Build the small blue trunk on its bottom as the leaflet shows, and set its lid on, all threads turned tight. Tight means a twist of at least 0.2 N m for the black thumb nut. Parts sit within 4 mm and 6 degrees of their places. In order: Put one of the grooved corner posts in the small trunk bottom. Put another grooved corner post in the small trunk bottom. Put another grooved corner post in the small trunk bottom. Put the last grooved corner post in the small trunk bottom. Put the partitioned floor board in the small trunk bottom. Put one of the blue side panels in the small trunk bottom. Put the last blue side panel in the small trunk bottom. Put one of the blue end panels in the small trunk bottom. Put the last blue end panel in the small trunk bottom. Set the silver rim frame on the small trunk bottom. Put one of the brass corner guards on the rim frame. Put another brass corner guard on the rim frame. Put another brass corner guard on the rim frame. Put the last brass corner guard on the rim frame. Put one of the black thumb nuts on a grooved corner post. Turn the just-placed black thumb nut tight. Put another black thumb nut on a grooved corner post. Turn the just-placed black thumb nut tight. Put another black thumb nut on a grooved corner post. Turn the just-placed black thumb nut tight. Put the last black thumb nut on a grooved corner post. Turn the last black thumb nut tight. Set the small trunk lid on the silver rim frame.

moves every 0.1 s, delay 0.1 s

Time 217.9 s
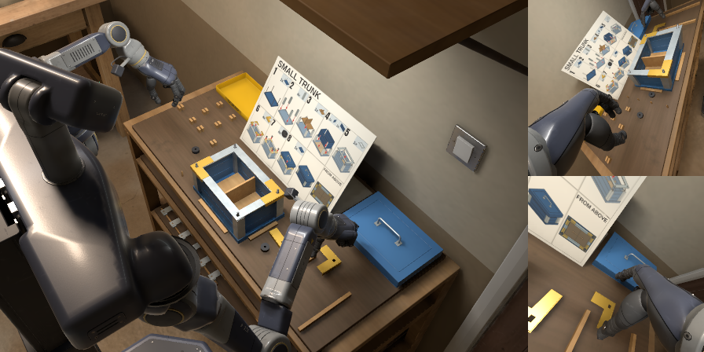C550 R547786433496600497582505557096t515488623i523603625m506606625r490540566l479539559e502759350 L432752534500600500400500507033t515478624i524430625m506429625r490460566l479461560e348702489

R499503498t500515501m500488500
R499504498t500512500i501490500m500488500
R500505498t499514500i501488500m500488500
R500506498t499513500i500488500m500488500
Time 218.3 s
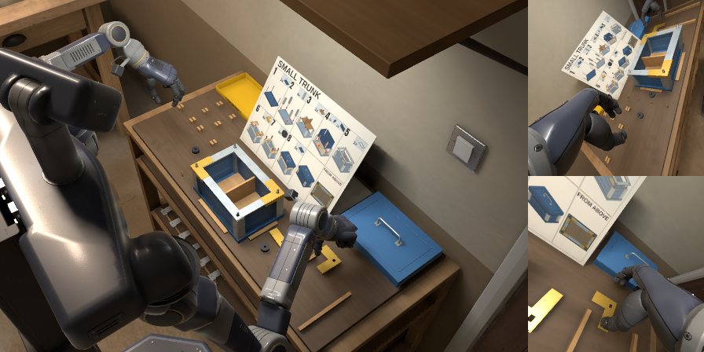C550 R547788433496600497582505557068t515507625i524589626m506591625r490540566l479539559e501760349 L432752534500600500400500507033t515478624i524430625m506429625r490460566l479461560e348702489

R500505499t500512500i500489500m500488500
R500504499t500508500i500489500m500488500
R500503499t500502500i500495500m500493500
R500502499t500502500i500495500m500495500
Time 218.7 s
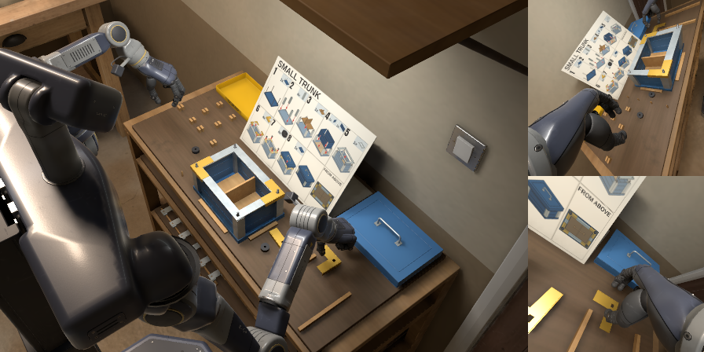C550 R547790433496600497582505557042t515520625i524576626m506577625r490540566l479539559e501760349 L432752534500600500400500507033t515478624i524430625m506429625r490460566l479461560e348702489

Rm500499500
Rt501505499i500496499m500498499r500500497l500500498
Rt500501500i500499500m500499500r500500499l500499500
Rm500499500l500500501
